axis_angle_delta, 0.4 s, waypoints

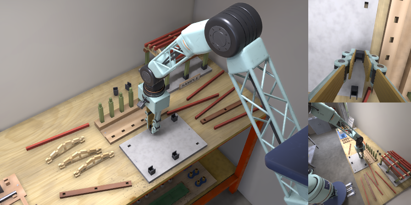R 752 90 48, 0 0 -100, 100 0 0, 21. Base. Camera -61 730 1379, 52 -41 -75, -60 -80 3

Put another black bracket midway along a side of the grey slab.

position: 0.0 0.0 -1.3; rotation: 0.44 -0.90 -0.03 0.1; gripper: 0.0
